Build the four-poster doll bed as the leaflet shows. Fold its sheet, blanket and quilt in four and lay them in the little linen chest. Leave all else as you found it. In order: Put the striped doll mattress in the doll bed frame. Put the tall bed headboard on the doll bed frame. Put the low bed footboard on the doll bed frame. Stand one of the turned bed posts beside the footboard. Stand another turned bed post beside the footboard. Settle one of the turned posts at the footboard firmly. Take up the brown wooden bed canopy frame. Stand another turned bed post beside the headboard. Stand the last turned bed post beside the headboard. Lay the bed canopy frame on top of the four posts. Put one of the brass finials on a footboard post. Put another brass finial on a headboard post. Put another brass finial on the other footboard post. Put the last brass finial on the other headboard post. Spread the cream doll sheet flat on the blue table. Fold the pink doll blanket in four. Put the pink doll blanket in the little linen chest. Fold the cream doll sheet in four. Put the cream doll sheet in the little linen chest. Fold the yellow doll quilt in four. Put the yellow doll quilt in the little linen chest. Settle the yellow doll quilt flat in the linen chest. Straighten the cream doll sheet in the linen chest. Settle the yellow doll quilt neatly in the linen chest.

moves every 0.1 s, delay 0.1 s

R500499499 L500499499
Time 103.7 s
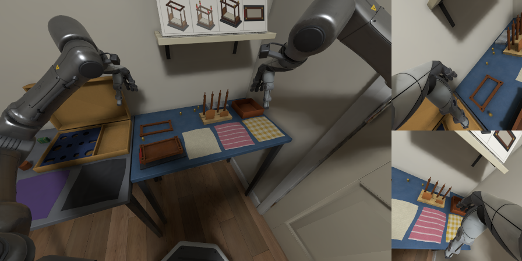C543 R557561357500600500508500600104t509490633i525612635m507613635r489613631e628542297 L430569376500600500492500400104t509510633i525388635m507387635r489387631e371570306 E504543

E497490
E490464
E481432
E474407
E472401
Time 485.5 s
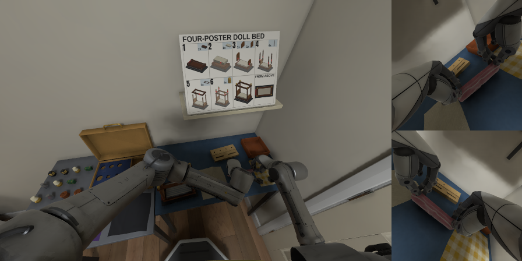C546 R586681344492599509471489595000t518548631i525561635m507558634r489546560e594645230 L553681339506599511498511401000t519450631i525437635m506441633r489453560e464609309 E496545

R501505490502500500500t501513494 L500506489502500500500t500489495
R501505490502500500500t501513494 L500506490502500500500t500489495
R501506490502500500500t501514494 L500506491502500500500t500489495e503509492
R501506491502500500500t501514494 L500506491502500501500t500489495e502512489
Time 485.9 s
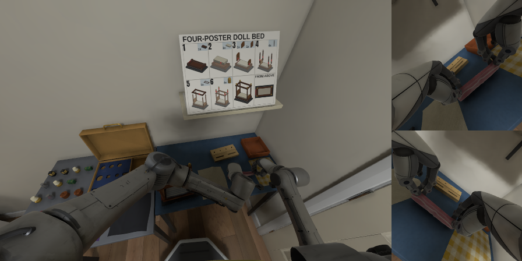C546 R587683340492599512471486595000t518548631i525561635m507558634r489546560e593645225 L554683336505599514498514401000t519450631i525437635m506441633r489453560e465612306 E496545

R501507492502500500500t501514494 L500507491502500501500t500489495e502513488
R501507492502500500500t501513494 L500507492502500500500t500489495
R500507492t501514494 L500507492t500489495
R500507492501500500500t501514494 L499507493502500500500t500489495
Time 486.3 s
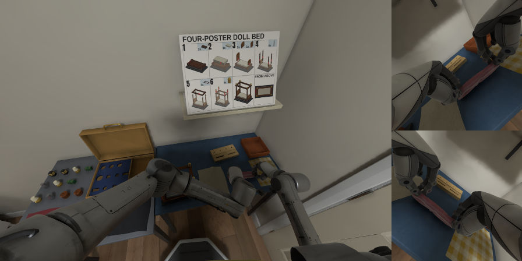C546 R587686337491599514471484594000t518548631i525561635m507558634r489546560e592645221 L554686333505599516498516401000t519450631i525437635m506441633r489453560e465616303 E496545

R501507493501500500500t501514494 L499507493t500489495e502510490
R501507494t501514494 L500507494t500489495e501513488
R501506494501500500500t501514494 L500507494t500489495e501511488
R500506495t501514494 L499507495t500489495e502507492
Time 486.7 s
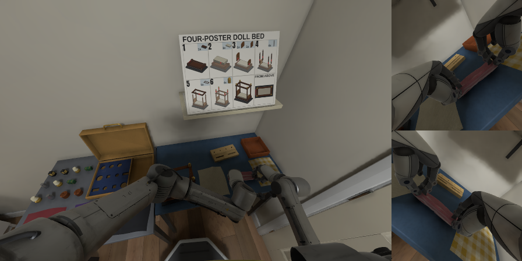C546 R587689335491598515471483594000t518548631i525561635m507558634r489546560e591645218 L554690331505598517498517402000t519450631i525437635m506441633r489453560e466620299 E496545

R500506495t501514494 L499506495t500489495
R500507496t501514494 L499506495t500489495
R501506496t501514494 L500506496t500489495
R500505496t501514494 L500505497t500489495
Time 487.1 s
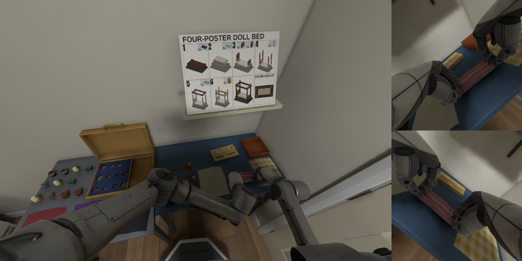C546 R587693334491598515471483594000t518548631i525561635m507558634r489546560e591645217 L555693329505598517498517402000t519450631i525437635m506441633r489453560e466622297 E496545

R500504497t501514494 L499504497t500489495e501507493
Rt501514494 Lt500489495
Rt501514494 Lt500489495
Rt501514494 Lt500489495
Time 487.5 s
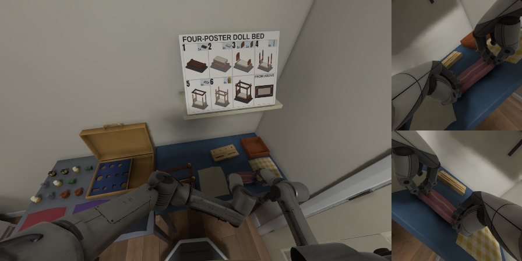C546 R588694333491598515471483594000t518548631i525561635m507558634r489546560e590645216 L555694329505598517498517402000t519450631i525437635m506441633r489453560e466624295 E496545

R500499499t501514494 Lt500489495
Rt500512495i498490496 Lt500490495i498511496
Rt499503498i499497498m500500498r500499503 Lt499500499i499504498m500499499r500502503
Rt497487502i500507500m500511501r500498508 Lt497515502i500494500m500489501r500503507
Rt496479503i501513501m500516502r500499508 Lt496523504i500489501m500484502r500501508
Rt496480503i501513501m500514502r500499506 Lt496521503i501488501r500501506
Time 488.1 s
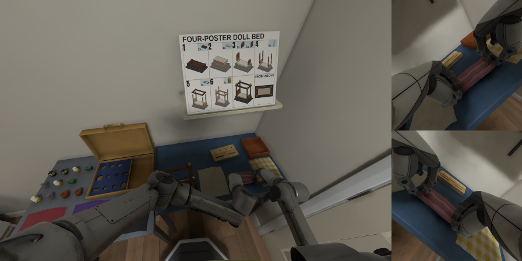C546 R588694333491598515471483594015t516537633i525568635m507568635r489544567e590645216 L554694329505598517498517402015t516463633i525431635m507431634r489456567e466624295 E496545

Rt498489501r500499504 Lt498511501r500501505
Ri500502500m500502500 Li500498500
Rt500499500
hold
hold
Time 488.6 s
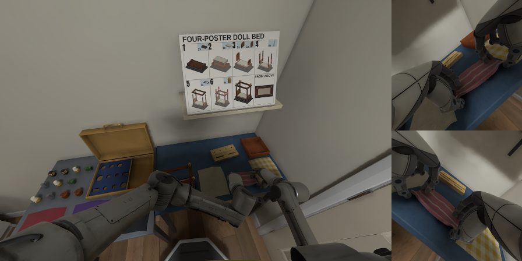C546 R588694333491598515471483594033t515526634i526575636m507575635r489543571e591645216 L554694329505598517498517402032t515474634i526425635m506425635r489457572e466624295 E496545

R499499500498500500500 L499499500498500500500
R500498500495501500500 L499499500495500499500
R500498500493501499500 L499499500493500499500
R500498500492500499500 L500499500492500499500
R500499500491500499500 L500498499491500498500
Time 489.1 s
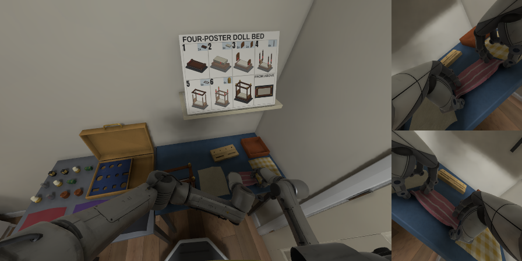C546 R588694333492599508471490595033t515526634i526575636m507575635r489543571e592645220 L554694329505599510498510401032t515474634i526425635m506425635r489457572e465623296 E496545

R501498500491500499500 L500498499491500498500
R501499499492500499500e503501514 L500498498493500499500
R501498498494500499500 L500498497495500499500
R501498496496500499500 L500499495496500499500
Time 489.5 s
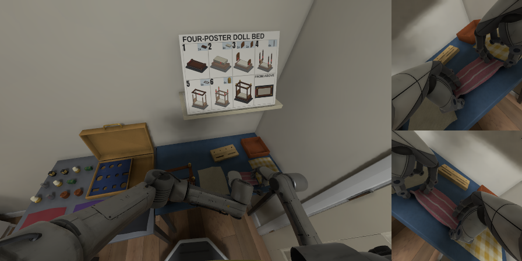C546 R589694333493600496471501596033t515526634i526575636m507575635r489543571e593645225 L555694328507600499498499400032t515474634i526425635m506425635r489457572e464623297 E496545

R501498493497500499500 L500499494497500499500
R500499491497500499500 L500499492497500500500
R501499491497500499500 L500499491497500500500
R501499491497500500500 L500499491497500500500
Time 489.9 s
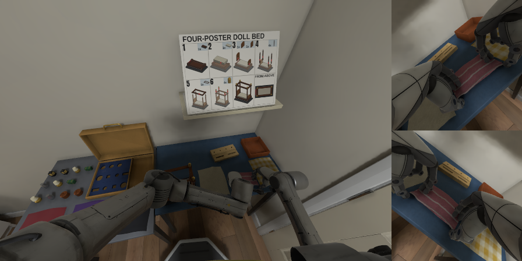C546 R589693330494599492471506596033t515526634i526575636m507575635r489543571e594644224 L555694325508600494498494400032t515474634i526425635m506425635r489457572e464623296 E496545

R501499491497500500500 L500499491497500499500
R500499491497500500500 L500499491
R500499492498500499500 L500499491498500499500e501499501
R500498493498500499500 L500499493498500500500
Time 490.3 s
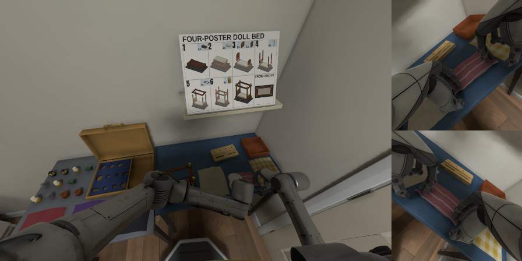C546 R590693327494599488472510595033t515526634i526575636m507575635r489543571e595644223 L556693322509599490498491400032t515474634i526425635m506425635r489457572e463624296 E496545

R500497495 L500498495498500500500
R500496496 L500495496
R500494496 L500494496
R499493496 L499493496e501496504
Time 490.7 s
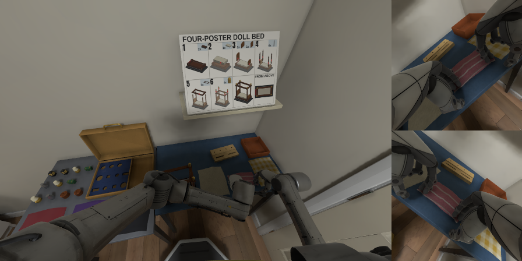C546 R590693325495599486472512595033t515526634i526575636m507575635r489543571e596643222 L556693320509599488498488401032t515474634i526425635m506425635r489457572e463624296 E496545

R499493497 L499494497e501493506
L499495499e501494505
hold
hold
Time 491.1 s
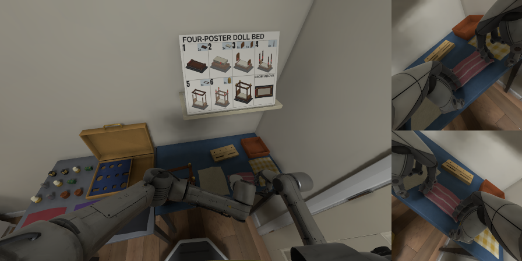C546 R590691324495599486472512595033t515526634i526575636m507575635r489543571e596643221 L556691320509599488498488401032t515474634i526425635m506425635r489457572e463622298 E496545

hold
R499494500501496499500t500499500i500501500m500501500 L498492498501501501500
R498490502503493498500i500502500 L497483497502502501500
R496487504505489498500t500498500i500503500m500503500 L495475498503502502500
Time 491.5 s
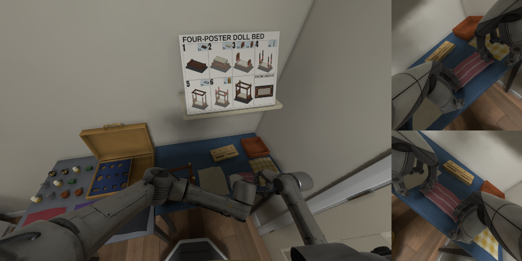C546 R590689325497599488467511594034t514525634i526576636m507576636r489543571e598642221 L555688319508599489497489401032t515474634i526425635m506425635r489457572e462621299 E496545

R494487505505486498500i500501500m500501500 L494471498504502503500e497489513
R493490505504484499500t499497500i500503500m500503500 L491467499504502503500e497478522
R492494505503483500500t500498500i500501500m500501500 L487465499504503503500e494474525
R491496505502483500500t499496500i500503500m500503500 L483464500503503503500e489477521
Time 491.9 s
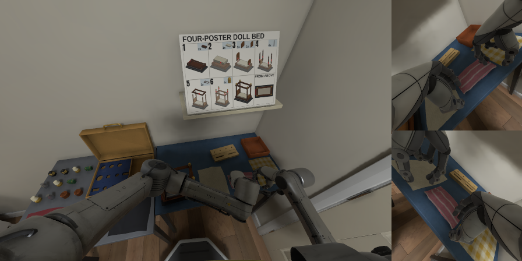C546 R588686327500600493448506585040t514523634i526579636m507579636r489543571e605639224 L552675319504600495494495400032t515474634i526425635m506425635r489457572e460614306 E496545

R489496505502482501500t500499500i500501500m500501500 L480466501502503502500e485484516
R489496505502483501500t499497500i500503500m500504500 L479467502502503502500e483486514
R490497505502483501500t500499500i500501500m500501500 L478467502502503502500e482486514
R490498504502483500500t499496500i500504500m500504500 L477468501502503502500e481486513
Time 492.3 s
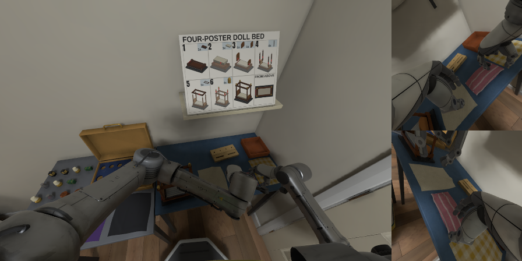C546 R584685330501600496429504570045t514520634i526581636m507582636r489543571e611636230 L544662320502600498490498401032t515474634i526425635m506425635r489457572e453608313 E496545

R490498504501482500500t500499500i500501500m500501500 L474470501502503502500e479487512
R489498504501482501500t499496500i500504500m500503500 L472472500e476488510
R489499504501483501500t500499500i500501500m500501500 L470475499e474490508
R490500504501483501500t500497500i500503500m500503500 L469478498500501500500e473491506
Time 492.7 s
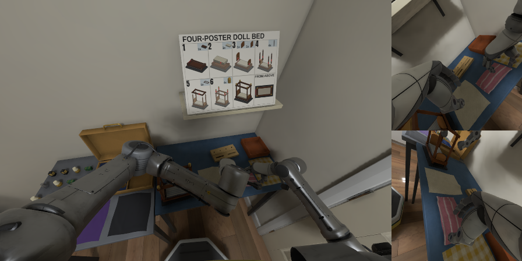C546 R580685332502600498413502550051t513517634i526585636m507585636r489543571e615633237 L533650321500600500487500401032t515474634i526425635m506425635r489457572e443603317 E496545

R490501503501483500500t500499500i500501500m500501500 L469480497e473491505
R490501503500482500500t500498500i500502500m500502500 L472482497
R490502503500482501500 L477486498
R490502503500483501500t500498500 L482489498499501501500
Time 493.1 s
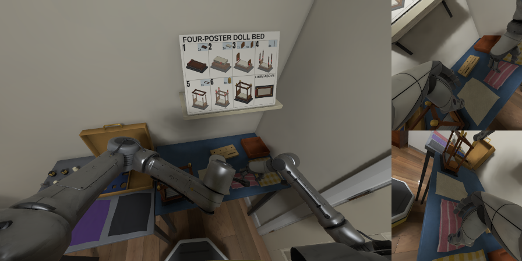C546 R576686334501600499404502527055t513515634i526587636m507587636r489543571e618631246 L522643320501600500486501401032t515474634i526425635m506425635r489457572e433601318 E496545

R490503503500483500500 L487492499
R489503502500483500500i500501500m500501500 L493495498
R490504503500483500500t500499500e495499524
R491506502500484501500i500501500m500501500
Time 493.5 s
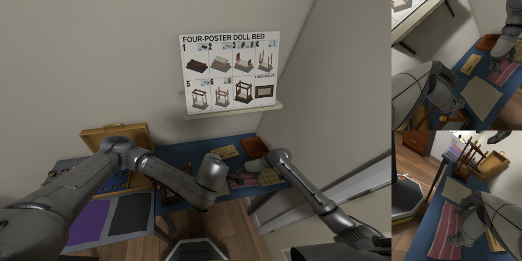C546 R572687335501600500400501503057t513514634i526587636m507588636r489543571e618629254 L519641320500600500485500401032t515474634i526425635m506425635r489457572e430600318 E496545

R493510501500487500500
R496511500500491500500
R498511499500495500500
R499506499500498500500
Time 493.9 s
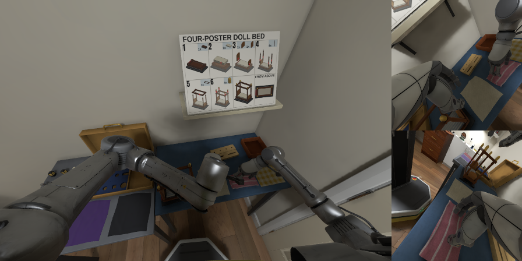C546 R571692336501600500401501488058t513514634i526588636m507588636r489543571e616629259 L519641320500600500485500401032t515474634i526425635m506425635r489457572e430600318 E496545

R499502499500499500500
hold
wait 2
R499500499
R499502499
